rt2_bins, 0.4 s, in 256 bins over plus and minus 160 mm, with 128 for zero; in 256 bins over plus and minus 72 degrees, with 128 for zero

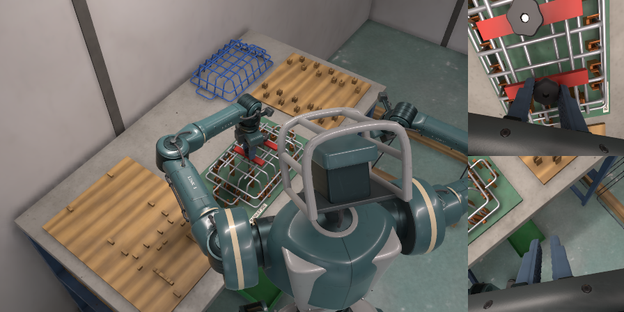R 457 -299 184, 48 13 -87, 25 -97 0, 14. L 520 80 123, 0 0 -100, -97 -26 0, 32. Base. Camera -456 284 1290, 64 -10 -77, -19 -98 -3

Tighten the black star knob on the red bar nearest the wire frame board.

0 128 128 128 128 128 128 224 128 128 128 128 128 70 252 128 128 128
